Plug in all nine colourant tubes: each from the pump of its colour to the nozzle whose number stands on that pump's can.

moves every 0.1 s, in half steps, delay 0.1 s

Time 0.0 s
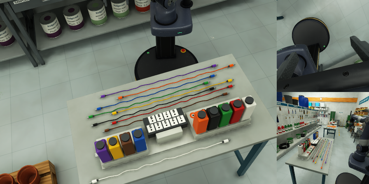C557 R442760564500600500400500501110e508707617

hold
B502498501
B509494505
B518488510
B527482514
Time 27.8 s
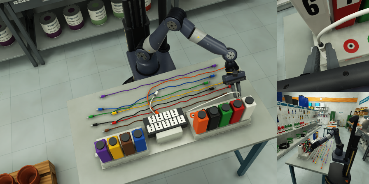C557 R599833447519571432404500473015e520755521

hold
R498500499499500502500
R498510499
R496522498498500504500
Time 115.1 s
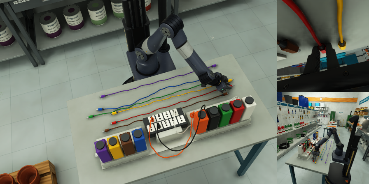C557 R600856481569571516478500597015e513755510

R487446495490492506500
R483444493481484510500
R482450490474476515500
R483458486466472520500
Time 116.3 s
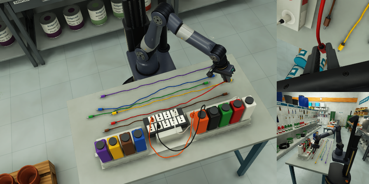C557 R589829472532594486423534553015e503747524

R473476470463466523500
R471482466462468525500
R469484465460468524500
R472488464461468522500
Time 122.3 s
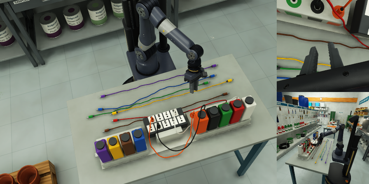C557 R535830456496593464433471431024e484742533

R374512473520476534500
R374512473521476532500
R374512473521476532500
R372510472520476534500
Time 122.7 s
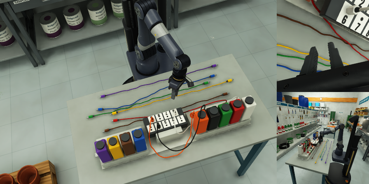C557 R508833450479595477455470416024e483742530

R374510473520476534500
R372510472520476534500
R372508472520476534500
R373508470520476534500
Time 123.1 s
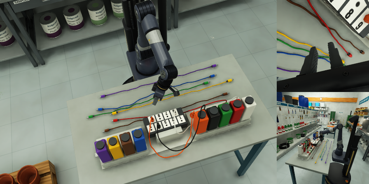C557 R484835445463592486475475406024e482743525

R375510471520476534500
R381512472519476533500
R390520472519476533500
R411532479518478530500
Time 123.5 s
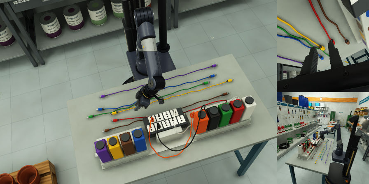C557 R455838439442581491500489401024e480746513

R437540486514482525500
R462538491508486518500
R482528495505492512500
hold
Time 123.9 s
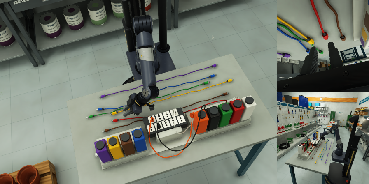C557 R443845436432572491512499401024e479749506

hold
hold
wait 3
R500502500
hold
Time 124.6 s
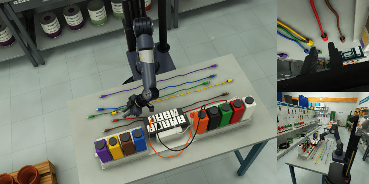C557 R443846436430571491513500401024e479749504

hold
hold
R487508500
R472516496
R458528493500498500500
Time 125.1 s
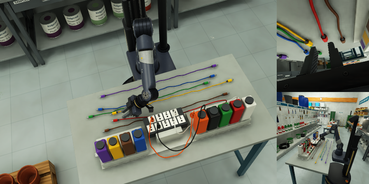C557 R440848435430571491513500401024e478750502

R448536490
R455536491
R471530495
R483524498
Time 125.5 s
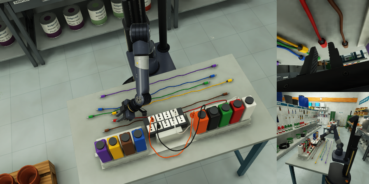C557 R431855433430571490514500401024e475752498

R489516499
R496508500
hold
hold
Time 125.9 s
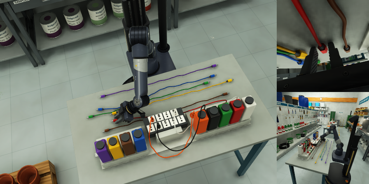C557 R430858433430571490514500401024e474754495

R499498502
R499498502500500500476
hold
hold
hold
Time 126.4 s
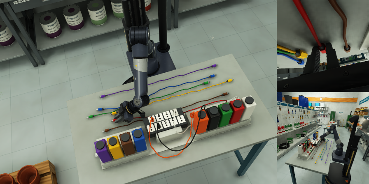C557 R429858433430571490514500401015e474754495

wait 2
R502488501
R504474500
R512454499497502496500
R517436498496508491500
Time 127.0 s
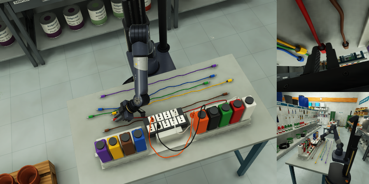C557 R431853433431571490513499401015e474752499

R523422494489516483500
R529416488484522475500
R533414486480526469500
R536412483476530464500
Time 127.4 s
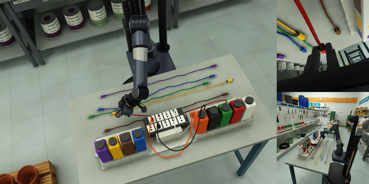C557 R437835431443582491497487401015e475747510

R537412481474532463500
R536412479477532463500
R537410477477532463500
R539412478474532463500
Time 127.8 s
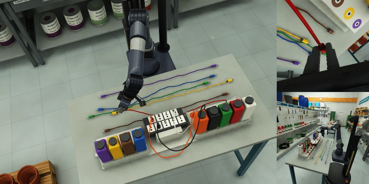C557 R446815426465593486468475409015e474745516

R542412477474532463500
R545414476477530463500
R551416473475530462500
R556420471474532463500
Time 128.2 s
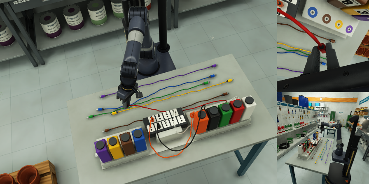C557 R456796421488596474440472425015e474744519

R559420471474532463500
R560420469475532462500
R560420469475532462500
R560420469476530464500
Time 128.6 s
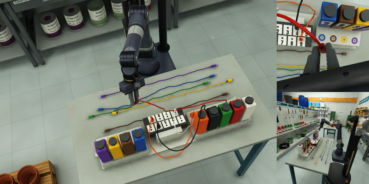C557 R469779414506590458417480447015e474744521

R560420469476530464500
R561426467476530464500
R567448461479524471500
R574474456485516478500
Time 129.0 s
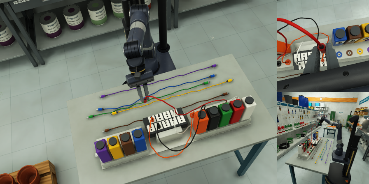C557 R483764407516579441405496468015e476744521

R583506447491510486500
R586532446
R587554452
R582566467
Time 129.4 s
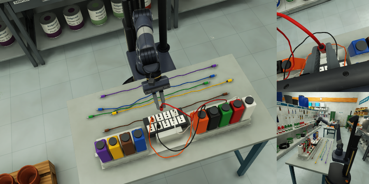C557 R502769396518576438404500473015e480746513

R570580488502500501500
R559586509504500502500
R550586529504506502500
R544578549500514500500
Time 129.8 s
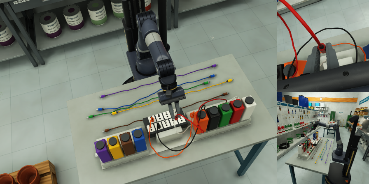C557 R516788396516578439403500475015e484746513

R534558571496528500500
R527542589491538500500
R520534597489542499500
R515540594489540499500
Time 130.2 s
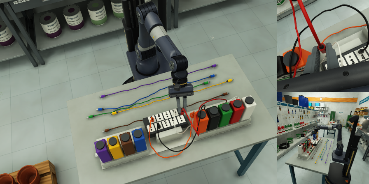C557 R522799414499574432400500500015e484743527

R510556574492530498500
R506572549496518500500
R501576514
R497572489
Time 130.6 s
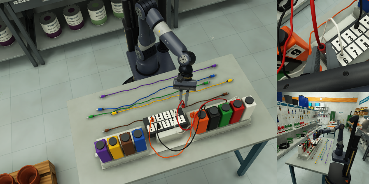C557 R524813425489571430401500515015e485742530

R493556471501502498500
R491536466
R493518471
R495508484
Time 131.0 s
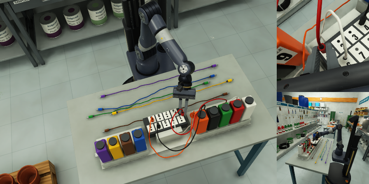C557 R523823418489571430401500516015e489744523

R498502495
R498500499
hold
hold
R497512501
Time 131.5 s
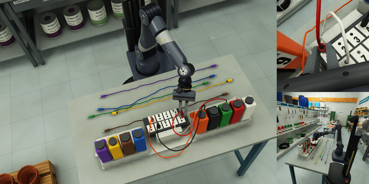C557 R523823417489571430401500516015e489744522

R496524498499500502500
R496530498
R498530499
R497524501
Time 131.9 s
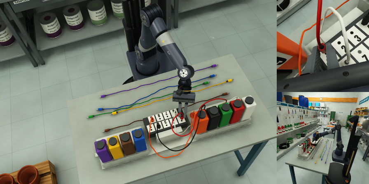C557 R522828417488570430401500516015e491745519

R497516501
hold
R498504499502500501500
hold
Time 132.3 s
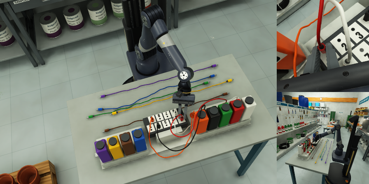C557 R522831417488570430401500516015e491745518

hold
R497510501
R497518501
R496528503
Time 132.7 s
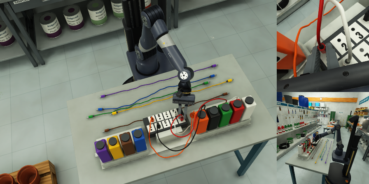C557 R522831417488570430401499516015e491746518

R496538503
R495542504
R495548504
R495548504509500500500
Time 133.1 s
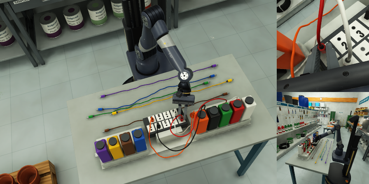C557 R522833417488568428401500516015e492746517

R495540504
R496530503
R497518501
R497508501
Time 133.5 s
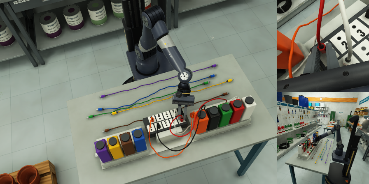C557 R522834417489567427401500516015e492746517

R498500499
R498498499
hold
hold
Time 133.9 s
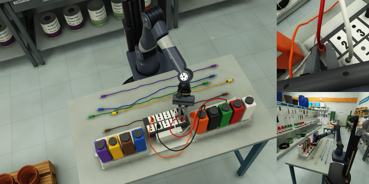C557 R522834417488570430401500516015e492746517

R498496499500500500510
R498496499500500500509
hold
R499500502
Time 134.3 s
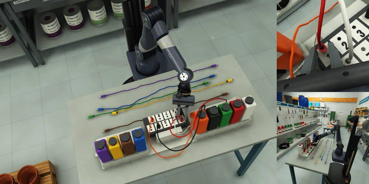C557 R522834417488570430401500516024e492746517

R499496506
R501490512
R501478523502498501500
R501466539504496505500
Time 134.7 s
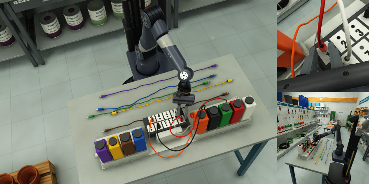C557 R523832419488571430401499516024e491745518

R497460555508490511500
R492464566516480517500
R479472568523472524500
R468482564528468529500
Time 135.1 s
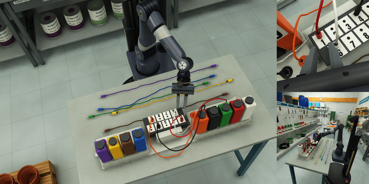C557 R521824433488577437401486501024e484742531

R452494551529466531500
R435504536530464532500
R424512523530464532500
R419516515529464531500
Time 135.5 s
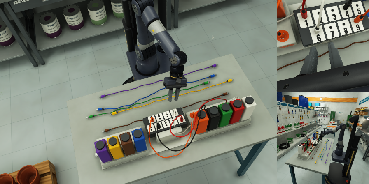C557 R508824441484586451411466470024e479741537

R415520513529464531500
R416518512529464531500
R415518513529464534500
R415518513529464534500
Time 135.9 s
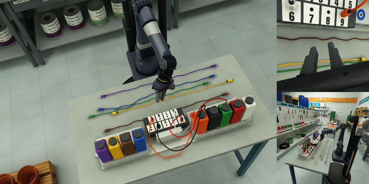C557 R490828444475590464433457440024e478741537

R415516513528464533500
R412516512528464533500
R413516510530464532500
R415514511530464532500
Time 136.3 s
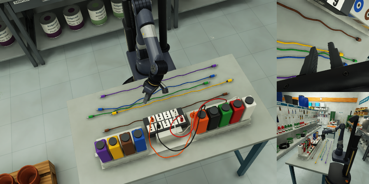C557 R471832447461589475463460416024e478742534

R416514512528464533500
R415514511528464533500
R418516508529464531500
R424520507529464531500
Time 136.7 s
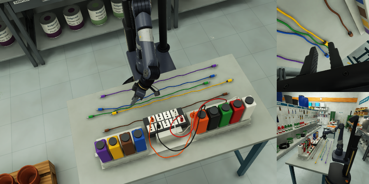C557 R455835449448583481492473404024e478742531

R434528505526466532500
R449538502525468529500
R467540498521472525500
R481532497514480517500
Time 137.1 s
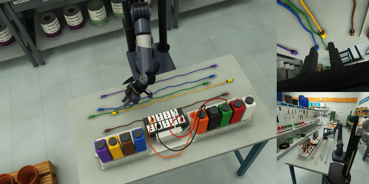C557 R441843449434573481523496403024e477743522

R491520500507490508500
R498508499503496504500
R500502500
hold
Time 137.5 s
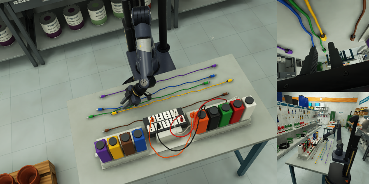C557 R440846449432571481528500404024e478744519

hold
R492508498500502500488
R482520495500504500500
R473534492498504499500
R468542492498504499500
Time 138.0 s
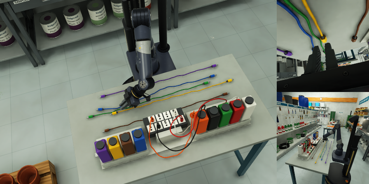C557 R438849448431571482526500403012e477745516

R474540493
R482532495500502500500
R489522499
R494514499
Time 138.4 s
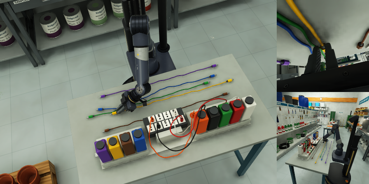C557 R432857446431571483524500403012e475748506

R498506499
R500502500
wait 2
R499500502500500500511
hold
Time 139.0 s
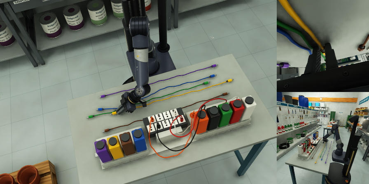C557 R432858446431571483524500403012e475749505

hold
hold
R496500498
R492500498
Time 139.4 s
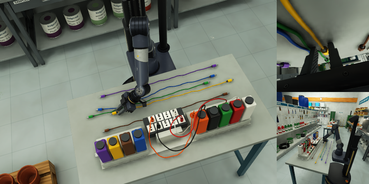C557 R432858446431571483524500403023e475749505

R486500497
R480500496
R480500496
R481500497
